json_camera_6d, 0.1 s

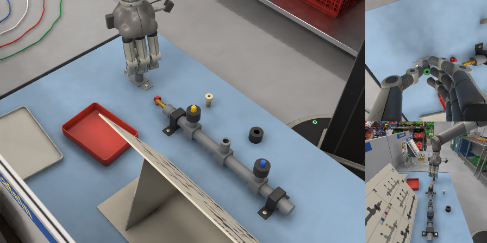R -114 -150 1184, 0 71 71, 41 64 -65, 14, tips 0 -18 175, 30 14 177, 0 19 178, -30 14 177. Camera 865, 3 -65 -76
{"arm": {"position": [-0.114, -0.150, 1.184], "rotation": [0.912, -0.291, 0.287, 0.409, 0.644, -0.646], "gripper": 0.014, "thumb": [0.000, -0.018, 0.175], "index": [0.030, 0.014, 0.177], "middle": [0.000, 0.019, 0.178], "ring": [-0.030, 0.014, 0.177]}}

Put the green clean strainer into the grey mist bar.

{"arm": {"position": [-0.112, -0.165, 1.165], "rotation": [0.913, -0.292, 0.285, 0.409, 0.644, -0.647], "gripper": 0.000, "thumb": [0.000, -0.014, 0.174], "index": [0.030, 0.014, 0.177], "middle": [0.000, 0.014, 0.176], "ring": [-0.030, 0.014, 0.177]}}
